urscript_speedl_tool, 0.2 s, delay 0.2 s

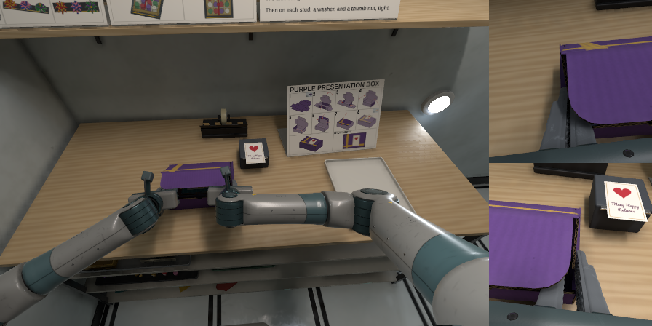R -49 675 485, -6 64 77, 100 4 4, 13. L -269 676 466, -6 64 76, 99 -4 11, 2. Base. Camera 1576, 0 76 65, 100 0 0

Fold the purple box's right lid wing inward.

speedl(in_tool([0.000, -0.002, -0.017, -0.01, -0.03, 0.01]), a=5) # right
rq_move(161) # right
speedl(in_tool([0.000, 0.000, 0.000, 0.00, 0.00, 0.00]), a=5) # left
rq_move(255) # left
set_base([0.000, 0.000, 0.00])
